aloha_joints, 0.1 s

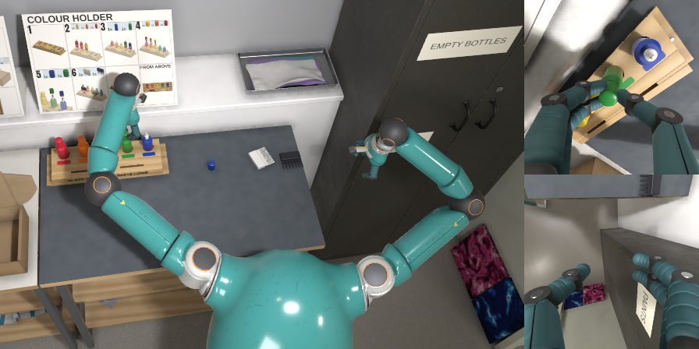R joints 140 85 -58 113 114 -107 53, 451 -219 222, 25 6 -97, 94 22 26, 53, tips 0 -36 145, 12 34 147, -12 34 147. L joints 126 92 -73 72 -87 106 -117, 560 503 119, 3 11 -99, -58 -80 -11, 10, tips 0 13 143, 12 -13 145, -12 -15 146. Torso joints 272. Base. Camera -494 200 1526, 56 -8 -83, 3 -99 11
[2.207, 1.604, -1.282, 1.255, -1.523, 1.854, -2.044, 0.08, 0.000, 0.013, 0.143, 0.012, -0.013, 0.145, -0.012, -0.015, 0.146, 2.450, 1.485, -1.012, 1.976, 1.982, -1.873, 0.931, 0.42, 0.000, -0.036, 0.145, 0.012, 0.034, 0.147, -0.012, 0.034, 0.147, 0.272, 0.000, 0.000, 0.000]

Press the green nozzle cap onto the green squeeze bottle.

[2.203, 1.605, -1.282, 1.259, -1.522, 1.849, -2.042, 0.00, 0.000, -0.013, 0.129, 0.012, 0.007, 0.136, -0.012, 0.008, 0.135, 2.449, 1.486, -1.013, 1.976, 1.982, -1.873, 0.931, 0.42, 0.000, -0.035, 0.145, 0.012, 0.034, 0.147, -0.012, 0.034, 0.147, 0.272, 0.000, 0.000, 0.000]
